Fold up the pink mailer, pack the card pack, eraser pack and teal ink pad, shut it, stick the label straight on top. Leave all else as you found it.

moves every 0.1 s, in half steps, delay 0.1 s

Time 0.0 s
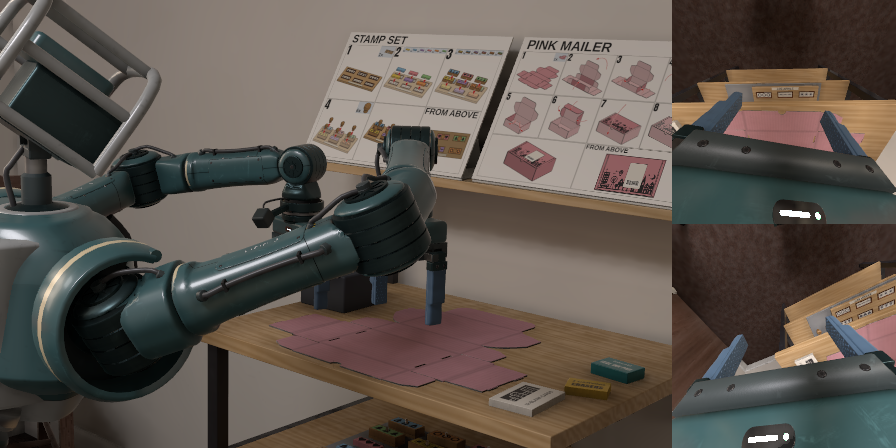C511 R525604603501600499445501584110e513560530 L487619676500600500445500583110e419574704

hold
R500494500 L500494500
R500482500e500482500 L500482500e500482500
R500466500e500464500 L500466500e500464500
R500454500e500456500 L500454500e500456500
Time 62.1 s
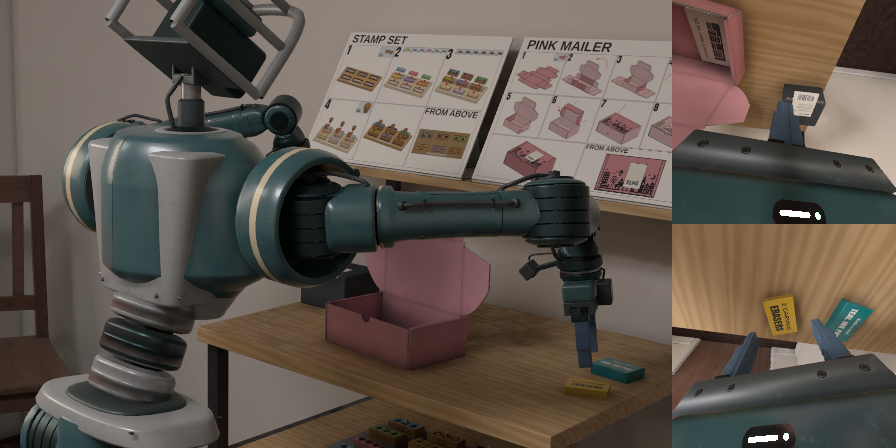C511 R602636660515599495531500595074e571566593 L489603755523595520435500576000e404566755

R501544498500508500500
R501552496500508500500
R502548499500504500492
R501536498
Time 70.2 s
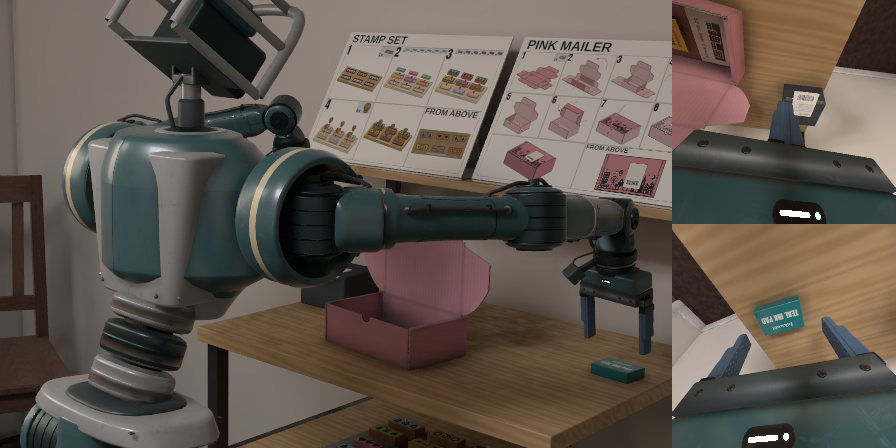C511 R619637682512599510437500577100e569572616 L489603755523595520435500576000e404566755

R505542497500494500500
R505552497500494500500
R503550497500496500492
R500536500
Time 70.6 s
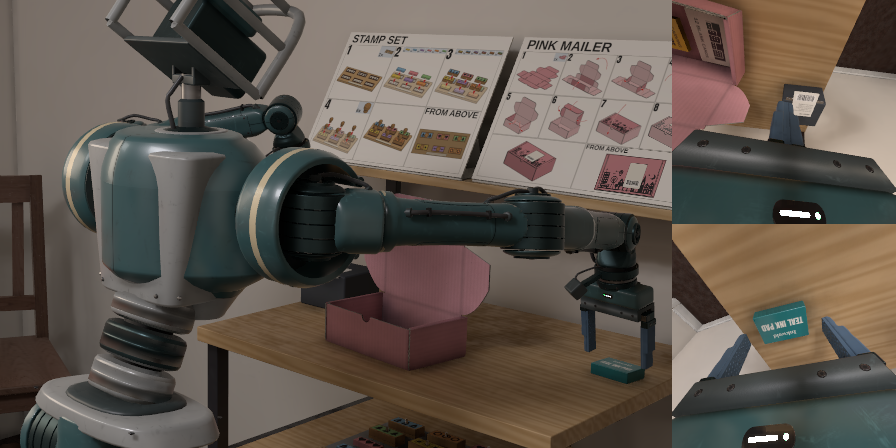C511 R620645682512599510434500575100e568577618 L489603755523595520435500576000e404566755

R500520500
hold
hold
R500500500500500500477
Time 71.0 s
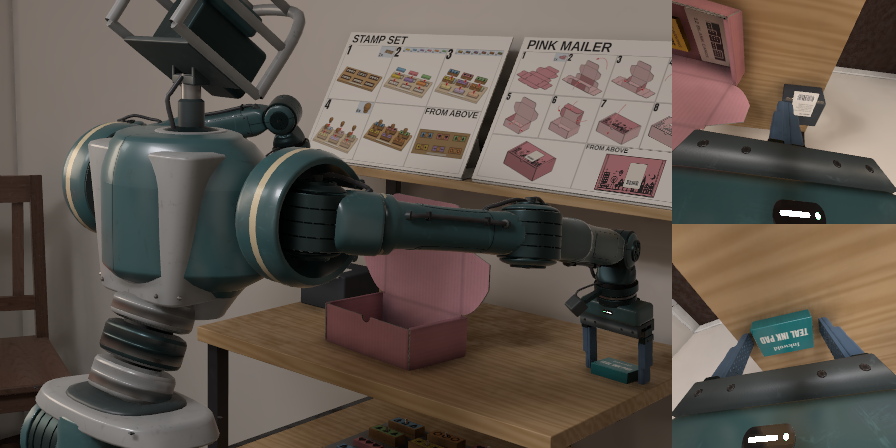C511 R620649682512599510433500575092e568579618 L489603755523595520435500576000e404566755

hold
hold
hold
R500500500500500500496
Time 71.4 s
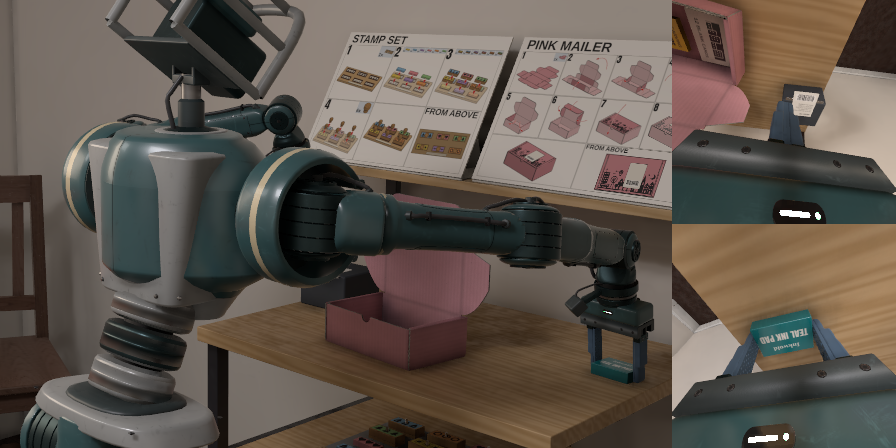C511 R620649682512599510433500575071e568579618 L489603755523595520435500576000e404566755

hold
R500496500
R500474500
R502454501
R500464500
hold
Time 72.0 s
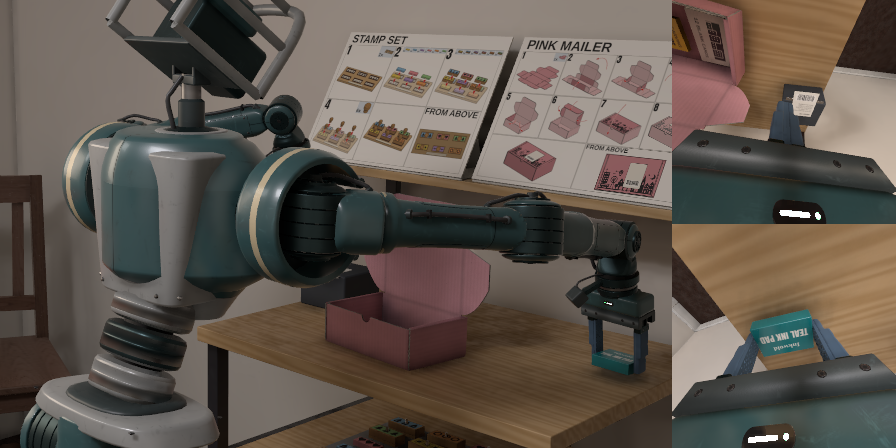C511 R620643682512599511433500575071e568575617 L489603755523595520435500576000e404566755

hold
hold
hold
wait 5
R465488493e510478463
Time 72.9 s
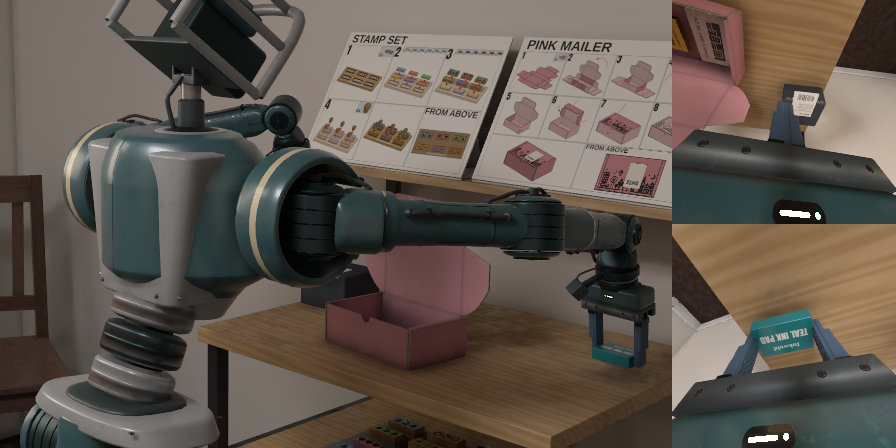C511 R620643682512599510433500575071e568575617 L489603755523595520435500576000e404566755

R428478483
R403470475
R393470474500502500500
R384468476
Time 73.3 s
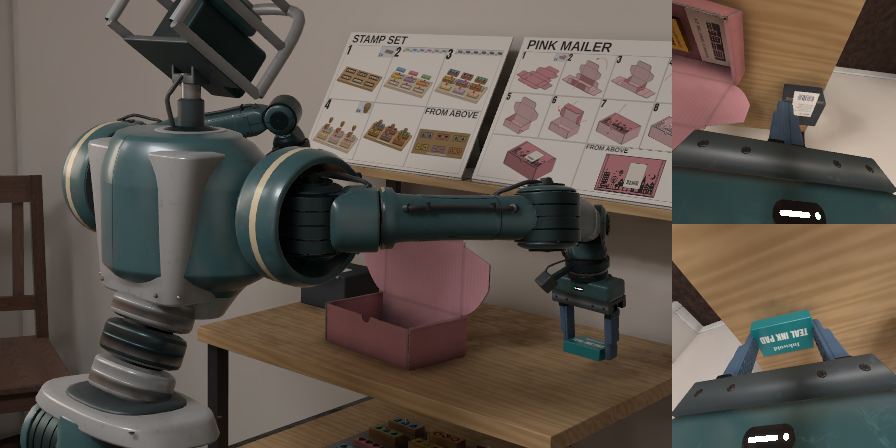C511 R600637677513599511434500575071e571568601 L489603755523595520435500576000e404566755

R383468480
R381468487
R380468499
R384468517e498476522
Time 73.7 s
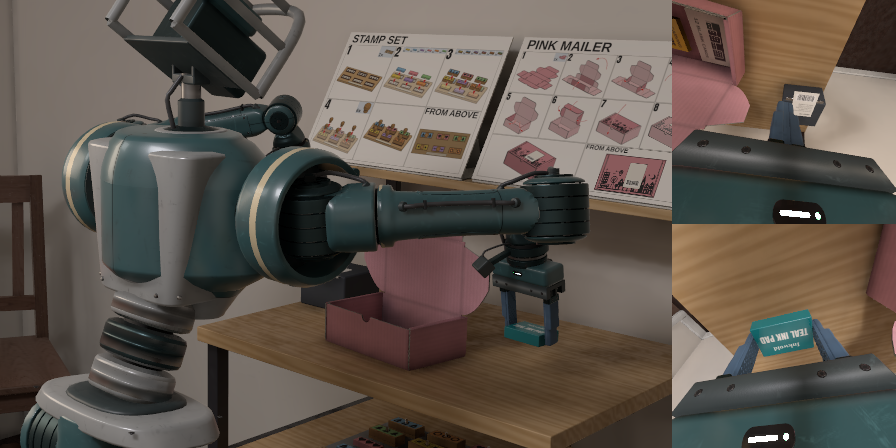C511 R575631674513599511434500575071e571565595 L489603755523595520435500576000e404566755

R387468536
R395474555
R401480571
R408488581499502502500
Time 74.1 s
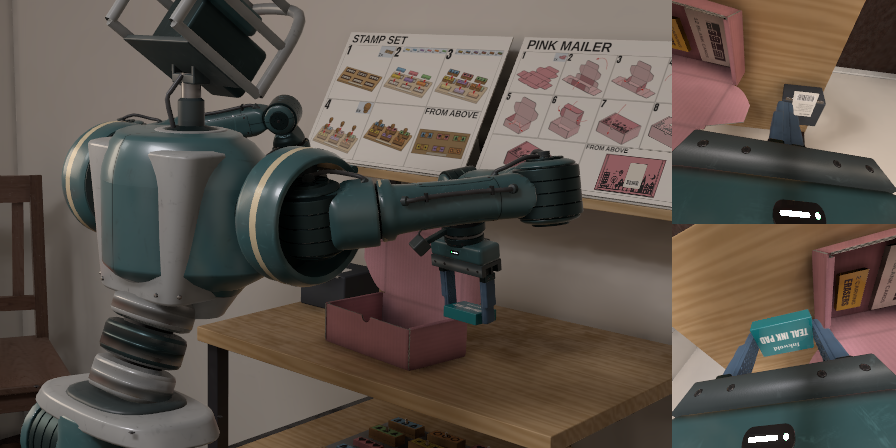C511 R552625686513599511434500575071e569560610 L489603755523595520435500576000e404566755

R414496589
R420510593e460500612
R426526592500500500500
R433542590
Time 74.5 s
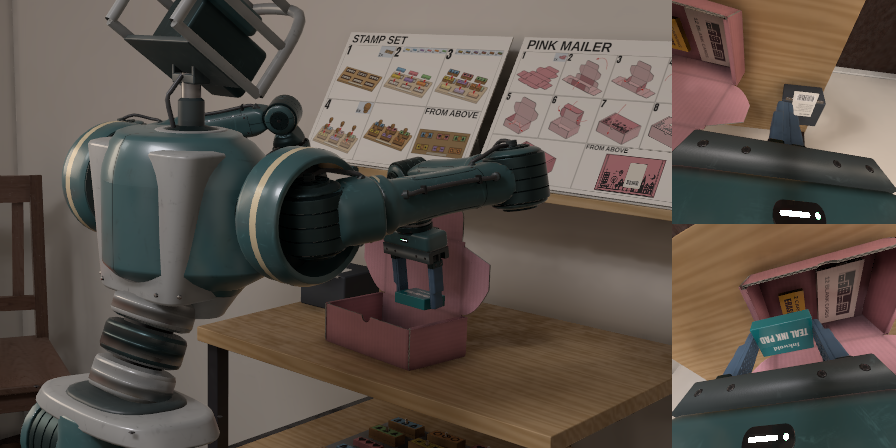C511 R534627705512599510435501576071e561561634 L489603755523595520435500576000e404566755

R440556588
R454562573
R471564548502500501500
R488554524
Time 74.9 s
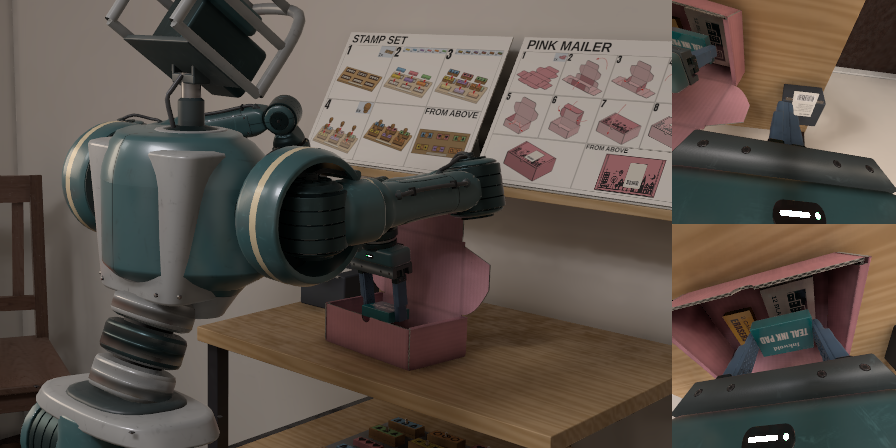C511 R524640721512599510435501576071e550569650 L489603755523595520435500576000e404566755

R498540508
R501524502500500500500
R502510501
hold
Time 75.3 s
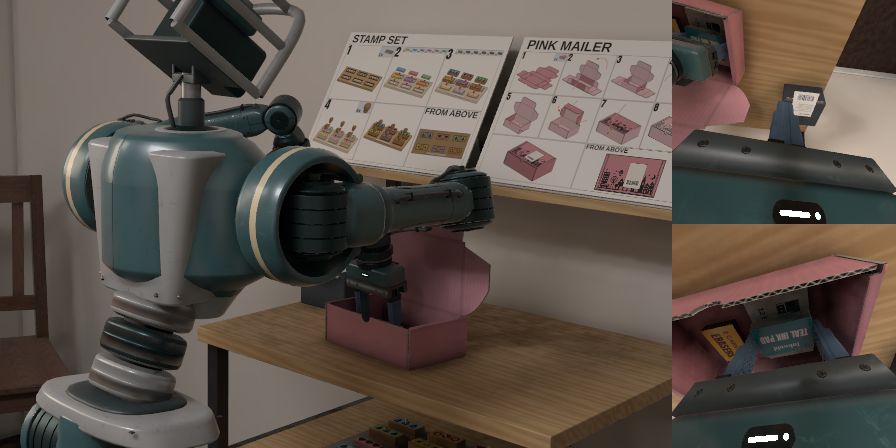C511 R523646722512599510435500576071e549573651 L489603755523595520435500576000e404566755

hold
R501500498500500500510
R500498500
R500496500
R500482500
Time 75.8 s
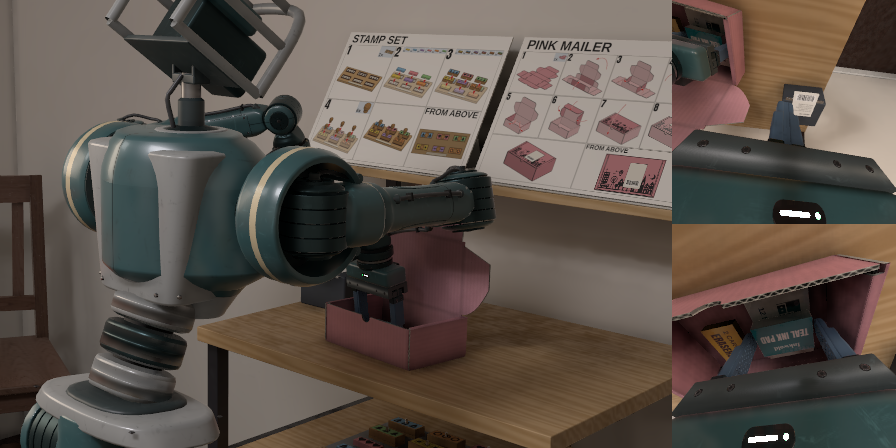C511 R523645722512599510435500576081e549572651 L489603755523595520435500576000e404566755

R501468496499502502500
R505452481501512504500
R513442460501526511500
R519424445502538515500
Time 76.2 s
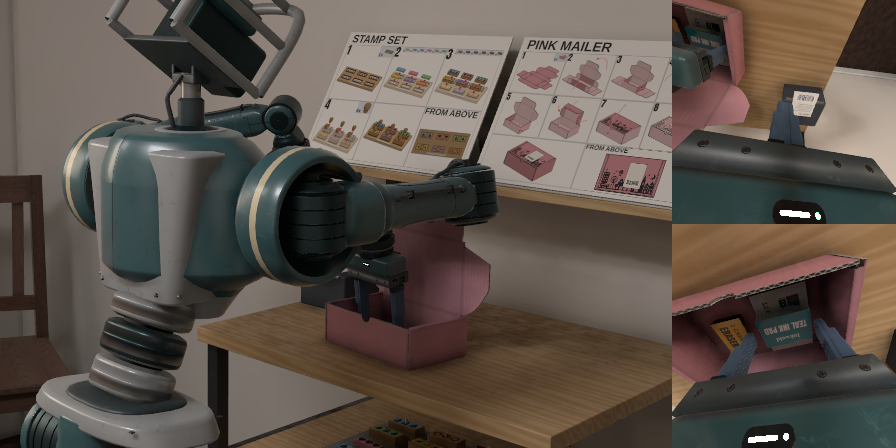C511 R524637719510599510440498580081e553567646 L489603755523595520435500576000e404566755

R526410434501546519460 L505494497
R530402433501550521460 L529460491498500501500
R536402435500552523460e538458417 L557424482497500505500
R543408439502554523463 L573408476496500507500
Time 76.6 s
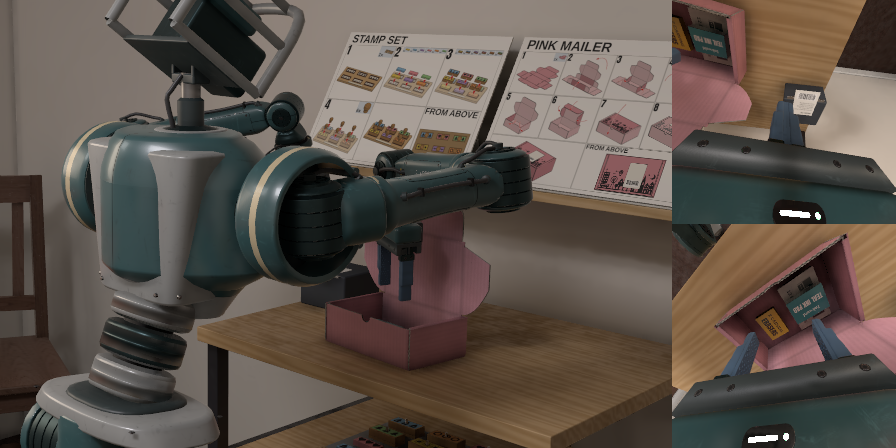C511 R530618705500599510472490596066e563559630 L493597754523595519435500576000e413562755

R550414445502554523500 L576412472495500505500
R557426457500554523500 L582428464495500505500e600448475
R564440469500554525500 L591448454496500507500
R572456478502554525500 L599474445497500505500
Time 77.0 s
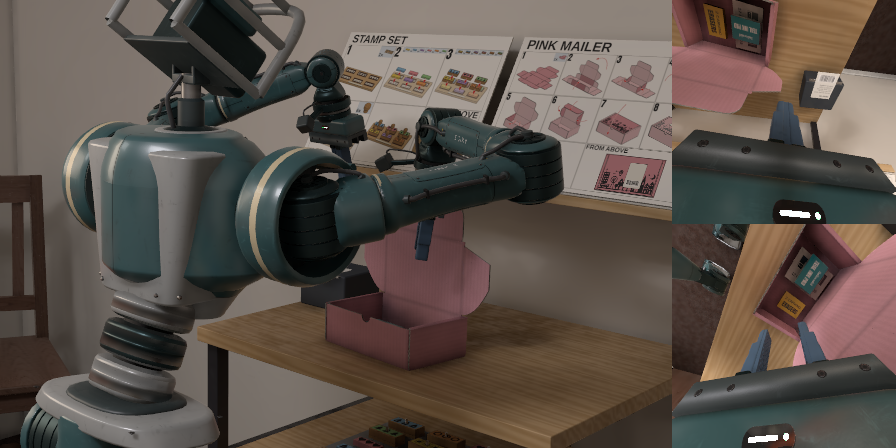C511 R541600695488598515515487598034e568555613 L511580747518597515435500576000e435552750

R578468485502554523500 L603496438495500505500
R576484495500552523500 L599508437495500505500
R570498500500552523500 L592512441497500503500
R564516507500552523500 L557510463
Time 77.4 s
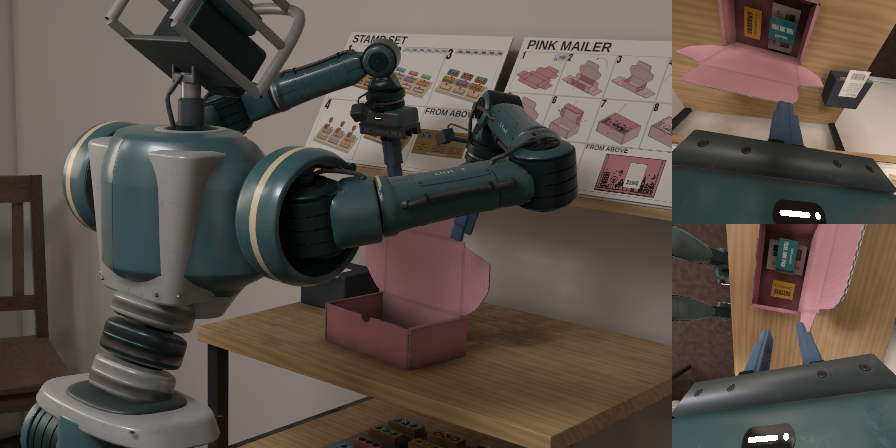C511 R557595692477595523554493584034e570557605 L533578734514598512435500576000e458549737

R555528510501548521500 L520504487500500500500
R529522508501530513500
R510508503
R500500500
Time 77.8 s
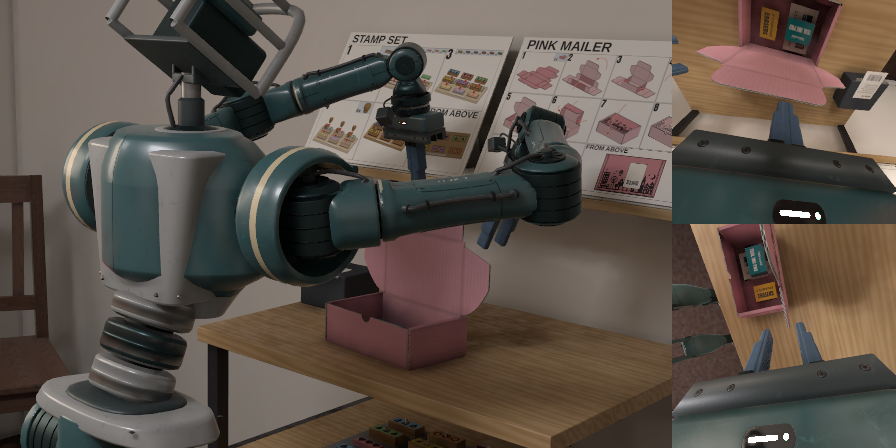C511 R567599693473591531576501565034e570560603 L538579731513598512435500576000e461549735

hold
hold
hold
hold
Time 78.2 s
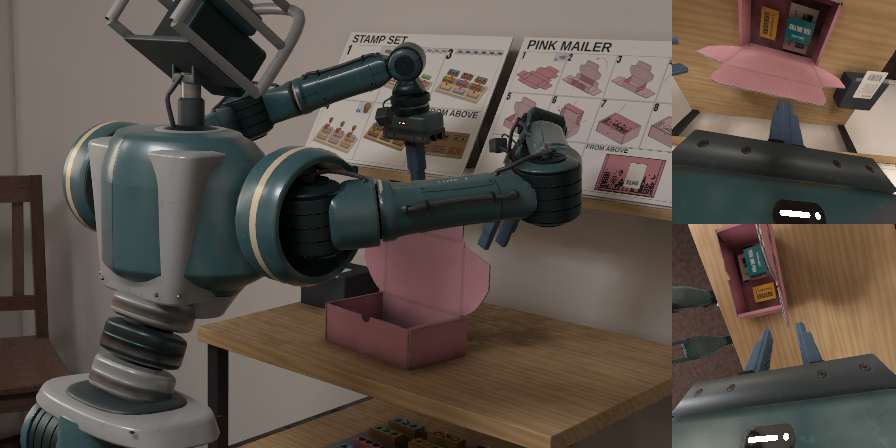C511 R567599693474591531576500565034e570560603 L538579731513598512435500576000e460549736

R498500499
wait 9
L500498500
hold
hold
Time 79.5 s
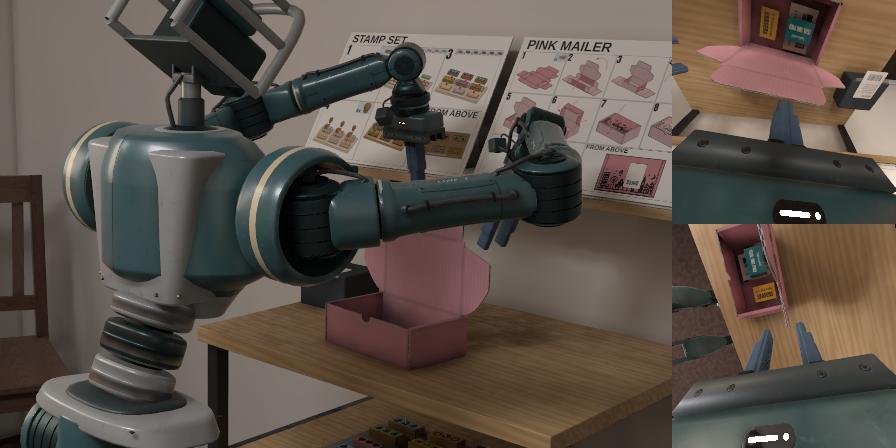C511 R566599693474591531576500565034e570560603 L537579731513598512435500576000e460549735

hold
L501516502500502500500e497502503
L503530503
L497530497501500498500
